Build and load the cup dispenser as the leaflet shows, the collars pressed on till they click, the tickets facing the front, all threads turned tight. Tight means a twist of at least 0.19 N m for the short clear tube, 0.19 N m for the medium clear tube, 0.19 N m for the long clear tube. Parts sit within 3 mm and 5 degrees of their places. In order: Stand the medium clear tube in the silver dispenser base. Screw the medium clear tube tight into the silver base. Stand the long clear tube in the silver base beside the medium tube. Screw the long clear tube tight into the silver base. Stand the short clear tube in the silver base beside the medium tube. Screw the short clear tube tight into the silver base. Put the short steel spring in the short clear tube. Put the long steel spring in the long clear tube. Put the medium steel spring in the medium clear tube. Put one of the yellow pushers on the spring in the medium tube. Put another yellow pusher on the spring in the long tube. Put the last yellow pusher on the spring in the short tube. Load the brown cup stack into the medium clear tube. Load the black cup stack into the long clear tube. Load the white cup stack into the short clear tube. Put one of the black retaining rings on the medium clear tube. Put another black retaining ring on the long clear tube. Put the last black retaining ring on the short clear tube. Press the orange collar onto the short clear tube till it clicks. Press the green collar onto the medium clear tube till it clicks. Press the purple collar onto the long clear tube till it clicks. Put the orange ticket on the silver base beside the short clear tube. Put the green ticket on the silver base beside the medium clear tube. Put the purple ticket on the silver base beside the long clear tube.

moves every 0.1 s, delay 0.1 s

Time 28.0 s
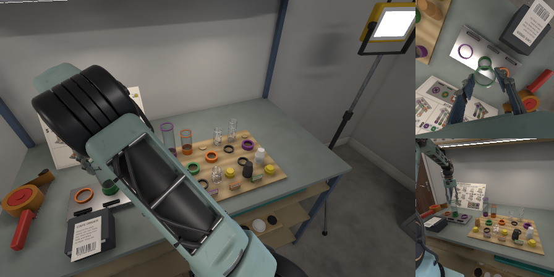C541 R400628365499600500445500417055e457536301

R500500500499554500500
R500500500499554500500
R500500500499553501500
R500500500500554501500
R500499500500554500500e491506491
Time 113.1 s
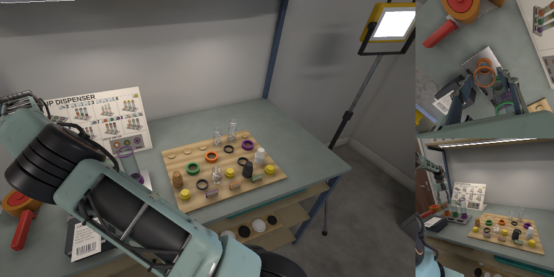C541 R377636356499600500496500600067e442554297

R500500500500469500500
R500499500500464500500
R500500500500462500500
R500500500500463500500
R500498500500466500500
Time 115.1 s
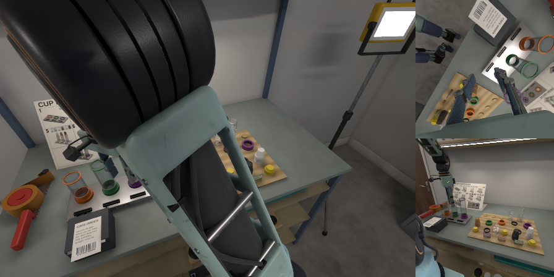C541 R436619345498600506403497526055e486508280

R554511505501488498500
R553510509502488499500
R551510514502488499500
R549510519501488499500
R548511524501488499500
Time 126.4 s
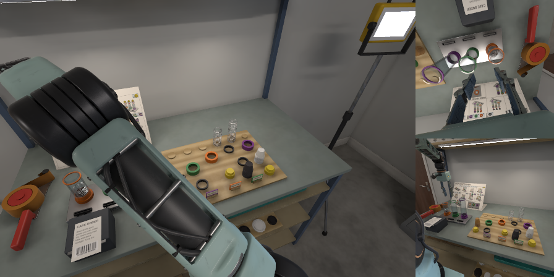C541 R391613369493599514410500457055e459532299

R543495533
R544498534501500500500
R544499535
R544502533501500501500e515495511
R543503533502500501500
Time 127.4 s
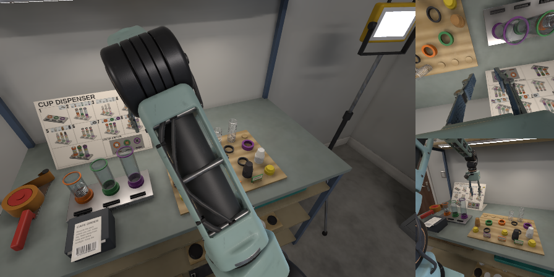C541 R440614405491598518410500457055e479526313

R547503528502500501500
R549503527
R549503526
R549504525502500500500
R549504523
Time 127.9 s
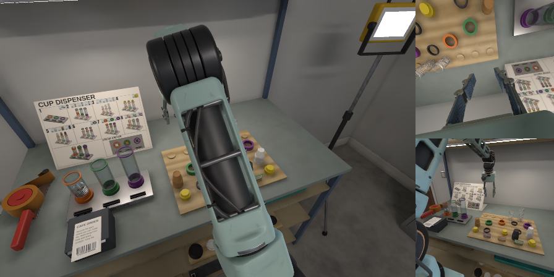C541 R466616420490597521410500457055e490527321

R549502522502500501500
R550503522
R552504522
R551504521501500500500e519511516
R551505520502500500500
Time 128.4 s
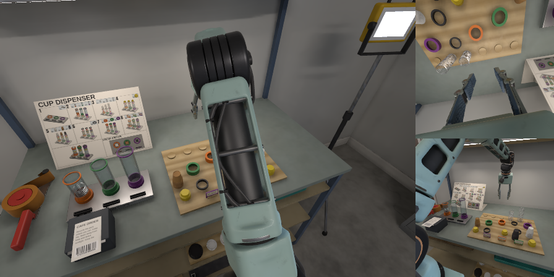C541 R494618432489597522410500456055e502532330

R549506520
R547507519501501500500
R541508517
R534508514502500500500
R528509511
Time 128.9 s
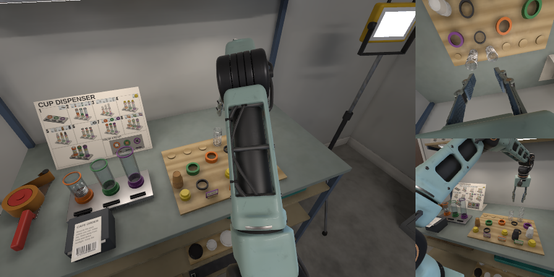C541 R518621442488596524410500457055e514540339

R520511508
R513511505
R506507503
hold
hold
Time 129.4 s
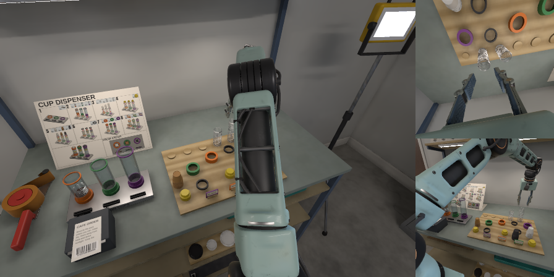C541 R524626445488596525410500457055e517544341

hold
R499511500
R498522500500500501500
R498523501
R500516501
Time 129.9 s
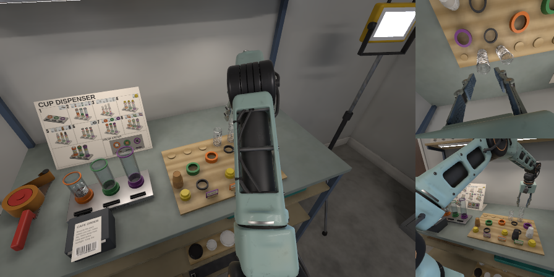C541 R524633445488596525410500457055e517546342

R500508501
hold
hold
R500500500500500500475
hold
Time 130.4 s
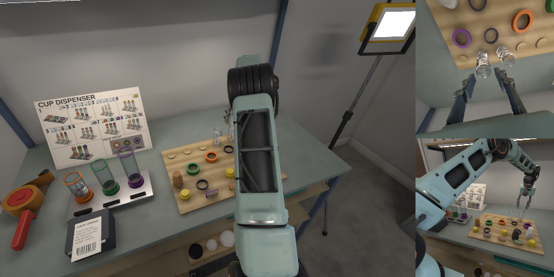C541 R524635445488596525410500457054e518547343

R500500500
hold
hold
hold
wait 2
R500491499
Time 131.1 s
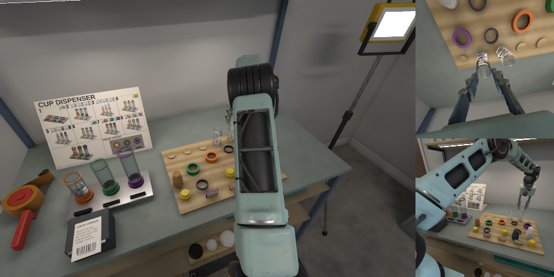C541 R524635445488596525410500457040e518547343

R501483495
R502479484
R501479473
R495476466
R486474462499499500500
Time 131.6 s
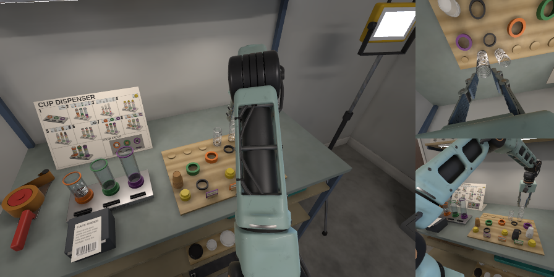C541 R524626437488596526410500457040e516533333

R476474464
R468476467
R463478471498499499500e481478471
R459479473e481482473
R457481476499499500500e484485475
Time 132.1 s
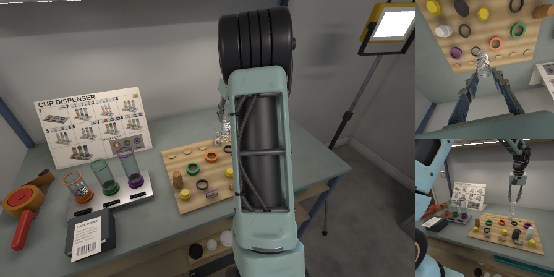C541 R509612419488596525410501455040e508518316

R456481478
R455481479499498500500
R455482479
R456483479
R456482478500499501500
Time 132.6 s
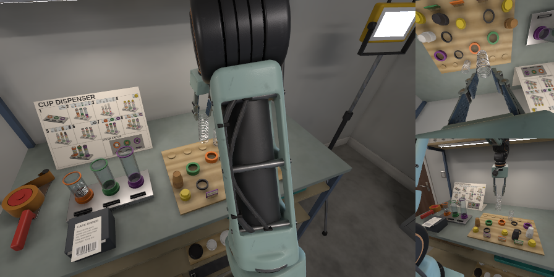C541 R484602406488596524411500454040e502512303

R456482479500498501500
R455481479
R455482479500499500500
R455482479500498500500
R456482479
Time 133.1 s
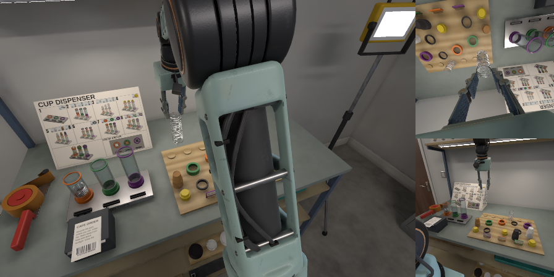C541 R460592394487596524412500452040e498509295

R456482479
R456483479500499500500
R456484479
R460487481
R464490483
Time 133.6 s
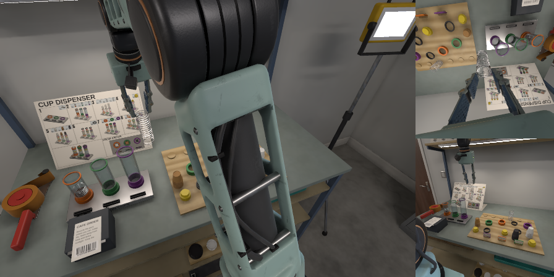C541 R436583382487596524413501450040e492509291

R468493485500499500500
R473497487
R481503491
R488507494
R494506498
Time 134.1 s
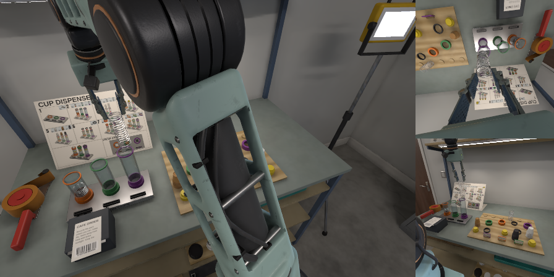C541 R422581375487596524414501450040e487511291

hold
hold
hold
R502504500500500501500
R502508501
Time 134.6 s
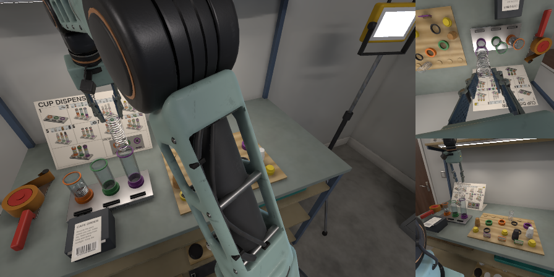C541 R421583375486596524414500449040e488511291

R502508501500500501500
R501507500
hold
hold
hold
R500510500
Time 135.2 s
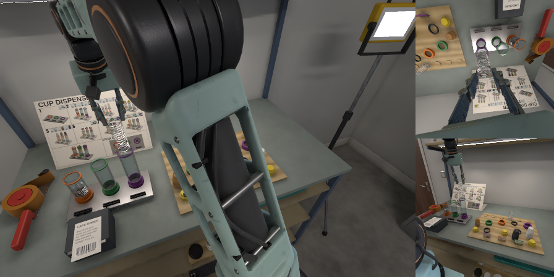C541 R421586375485596524414499449040e488510291

R499520500
R499528500
R500531500
R500533500e492504502
R500531500
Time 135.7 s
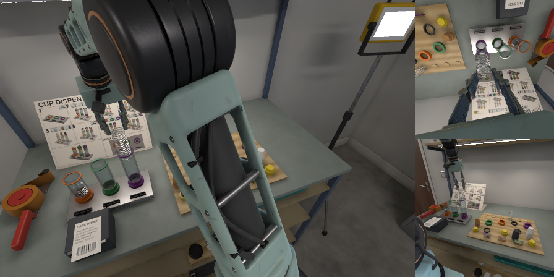C541 R421599375485596524414499450040e485512292

R500529499
R500524500
R500519500
R500515500500500500515
R500508500
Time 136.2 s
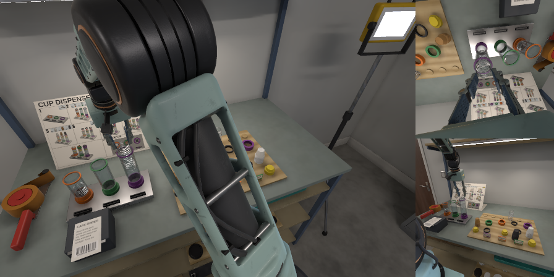C541 R421612375485596524414499450040e482514294

R500502500
hold
hold
hold
R504491503
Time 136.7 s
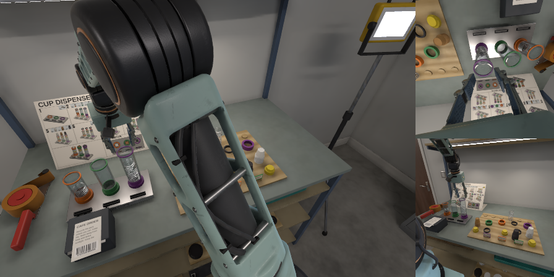C541 R421614375485596524414499450055e482514294

R510483507
R521484515499500500500
R530492521498500499500
R536499527498501499500
R540505529
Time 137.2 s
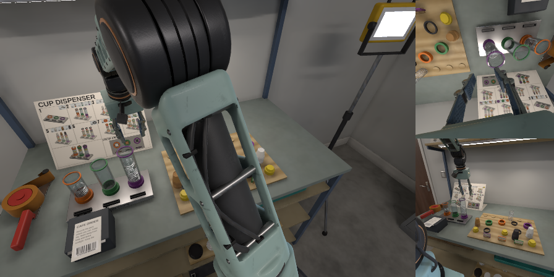C541 R434608384486597522413499450055e487513297

R542509529499501499500
R542511530498501498500
R540511530498502499500
R541512530498502499500
R542511530498502499500
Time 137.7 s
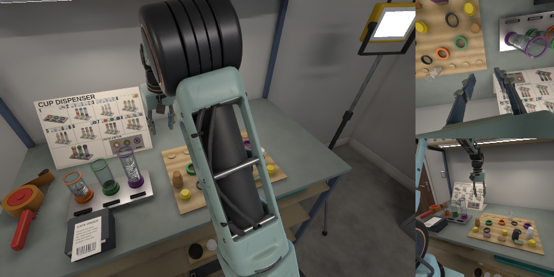C541 R456613401488598519412499452055e492517309

R542511529498501498500
R541512529499501498500
R541512529499502499500
R541511530498502499500
R541511530
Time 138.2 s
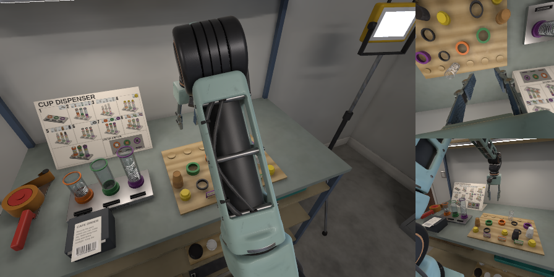C541 R479620417491598515411499455055e497526323

R541513530499501499500
R540513528499501499500
R535513526499501499500
R531514523
R525514518500501499500
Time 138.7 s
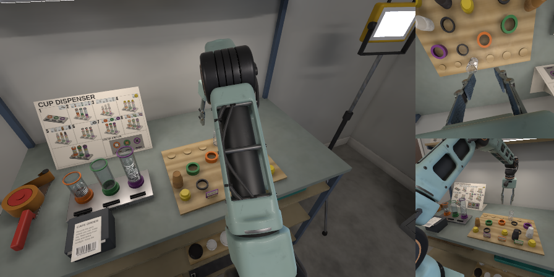C541 R499627432493599512410499456055e506539337

R521514515
R513514510500500499500
R508513506
R503508503
hold
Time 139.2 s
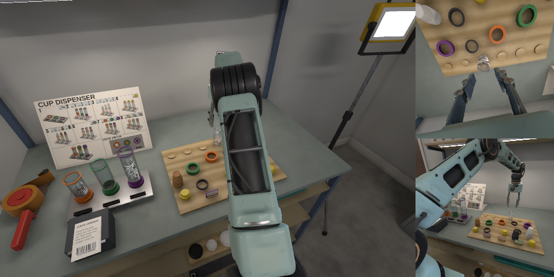C541 R506634437494599512410500456055e509547342

hold
R500511499
R500521499
R499523500
R499516501e495506502
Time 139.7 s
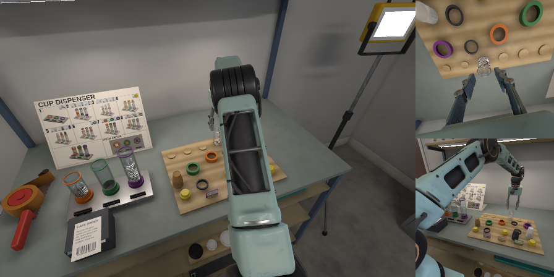C541 R506641437494599512410500457055e508549343

R500508501
R500503500
hold
R500499500501500500475
hold
